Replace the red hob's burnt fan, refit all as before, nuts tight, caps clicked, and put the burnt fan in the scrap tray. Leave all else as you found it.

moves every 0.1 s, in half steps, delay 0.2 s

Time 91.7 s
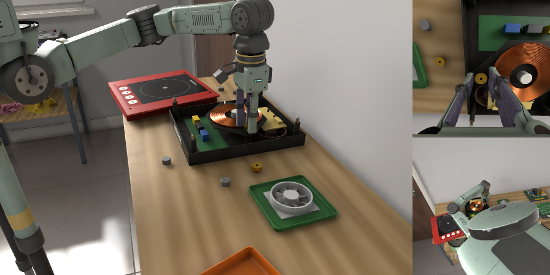C530 R524592430500600500482500598030e459545491

R500500500500524500500
R500500500500434500500
R500500500500386500500
R500500502500376500500
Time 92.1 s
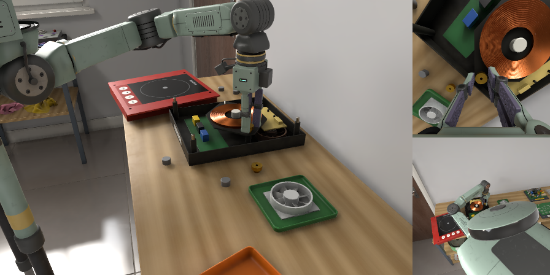C530 R524592430500600500542500591024e459547491

R500500502500374500500
R500500502500378502500
R500498502500378502490
R500498502500374500500e498484498
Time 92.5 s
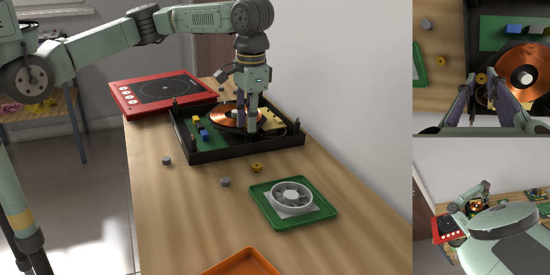C530 R524592430501600500459500591022e458543491

R498498502500374500500
R498498502500376500500
R498498502500378500500
R498498500500376500500
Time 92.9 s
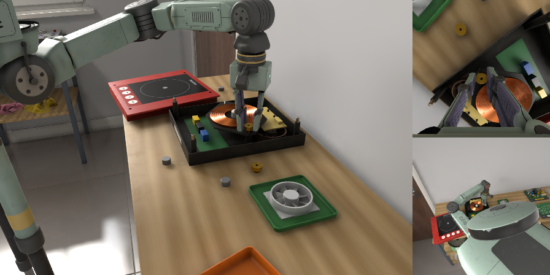C530 R525592430500600500403501526022e458540491

R498498500500374502500
R498498500500378502500
R498498500500376500500
R498498500500376500500
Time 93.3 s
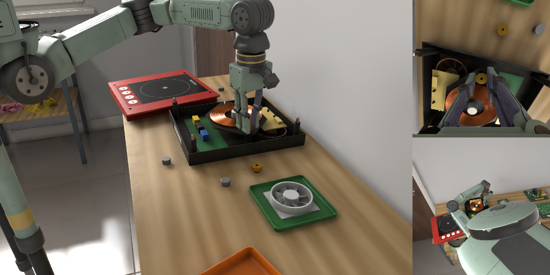C530 R525592430501600500419500441022e457535490

R498498500498378500500
R498498500498376500500
R500498500498376500500e500496498
R500498500498376502500e502508502
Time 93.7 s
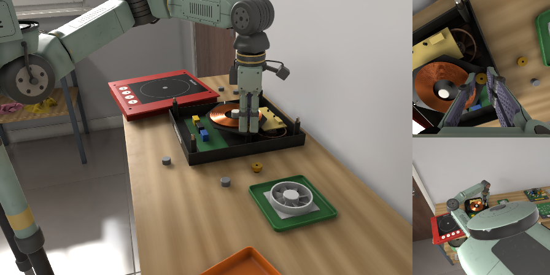C530 R524592430501600500495500400022e455529489

R500498500498374500500e500500500
R500498500500376500500e502504500
R500498500500378500500
R500498500500378500500e496484496
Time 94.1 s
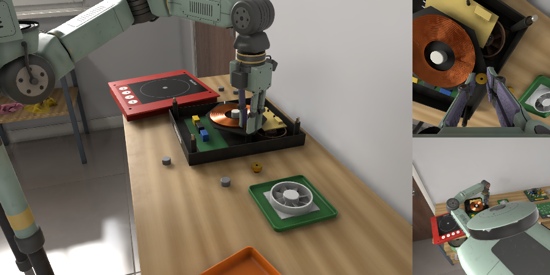C530 R524592430500600500575500434022e455528489

R500498500500376500500
R502498500500384500500
R502498500500426500500
hold
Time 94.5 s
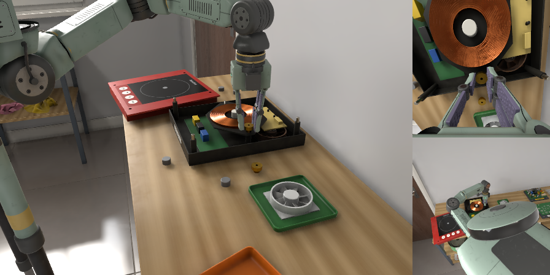C530 R524592430500600500599500517022e454526488

hold
R502498500500500500500
hold
hold
R500500500500500500500
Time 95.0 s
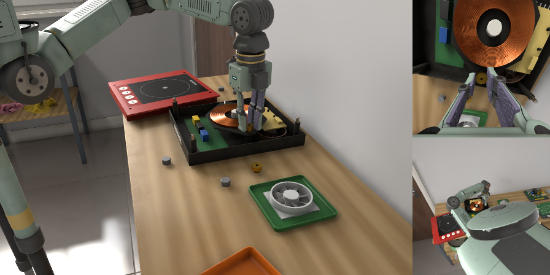C530 R524592430500600500588500548022e454523487

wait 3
R500500500500552500510
R502498500500602500508
R502498500500624500500
R500500500500624500500
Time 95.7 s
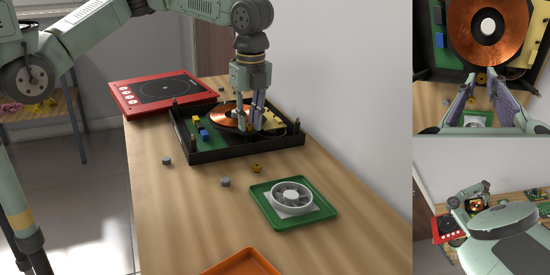C530 R524592430500600500596500527024e454524487

R500502500500622500500
R500502500500624500500
R500500500500624498500
R500500500500624498500
